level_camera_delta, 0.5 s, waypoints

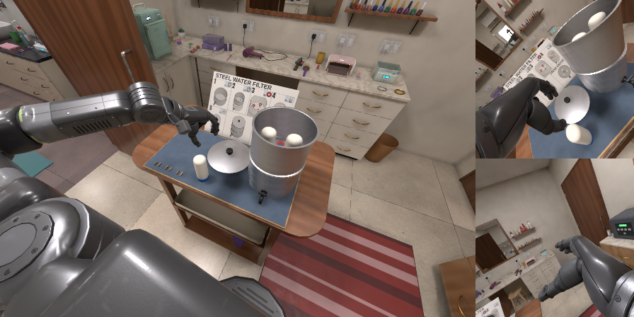R 494 98 -28, -15 29 94, 92 -32 24, 96, tips 15 -12 123, 21 106 124, 4 106 125, -13 107 122, -28 104 102. L -97 404 446, 11 99 11, -69 16 -71, 53, tips 15 -13 124, 23 -81 125, 6 -81 125, -10 -40 66, -21 -39 60. Base. Head 30 48. Camera 1471, 1 75 66, 100 -2 0

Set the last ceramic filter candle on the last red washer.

R500500500500500500500t500500500i500500500r500500500 L461579503487502512501t500500500i500500500m500500500r500500499l500500500 B500500500
